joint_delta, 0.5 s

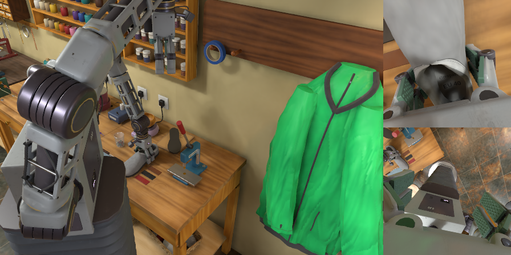R joints 165 10 -114 71 -19 111 -122, 352 14 1655, 0 0 -100, 0 -100 0, 112. L joints -20 114 -46 120 -111 21 -95, 246 546 881, 3 3 -100, -71 70 0, 73. Torso joints 505. Camera 323 -795 2002, 11 81 -57, 99 -12 2

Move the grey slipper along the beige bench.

R501501500500500501500500 L505563490535535470498472 T499
